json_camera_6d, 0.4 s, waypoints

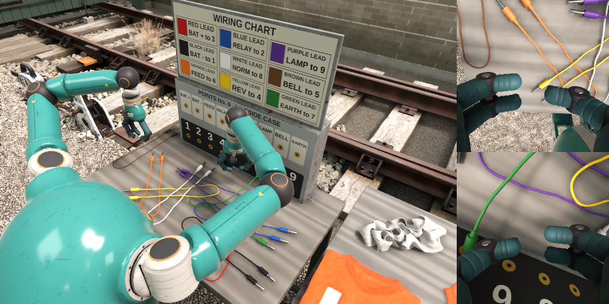R 27 64 1164, 0 75 67, -99 -8 9, 22, tips 0 -20 129, 12 19 130, -12 19 130. L -324 -51 1154, -1 79 61, 79 39 -48, 21, tips 0 20 129, 12 -19 131, -12 -19 131. Base. Camera 1705, 1 -79 -62
{"right": {"position": [0.027, 0.064, 1.164], "rotation": [-0.122, 0.662, -0.739, -0.992, -0.079, 0.094], "gripper": 0.022, "thumb": [0.000, -0.020, 0.129], "index": [0.012, 0.019, 0.130], "middle": [-0.012, 0.019, 0.130]}, "left": {"position": [-0.324, -0.051, 1.154], "rotation": [0.618, -0.477, 0.625, 0.786, 0.386, -0.483], "gripper": 0.021, "thumb": [0.000, 0.020, 0.129], "index": [0.012, -0.019, 0.131], "middle": [-0.012, -0.019, 0.131]}, "base": [0.000, 0.000, 0.000]}

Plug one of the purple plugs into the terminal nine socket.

{"right": {"position": [-0.074, 0.048, 1.180], "rotation": [0.247, 0.627, -0.739, -0.969, 0.148, -0.198], "gripper": 0.021, "thumb": [0.000, -0.020, 0.130], "index": [0.012, 0.018, 0.130], "middle": [-0.012, 0.019, 0.130]}, "left": {"position": [-0.365, -0.053, 1.157], "rotation": [0.618, -0.473, 0.628, 0.786, 0.388, -0.482], "gripper": 0.021, "thumb": [0.000, 0.020, 0.129], "index": [0.012, -0.019, 0.131], "middle": [-0.012, -0.019, 0.131]}, "base": [0.000, 0.000, 0.000]}
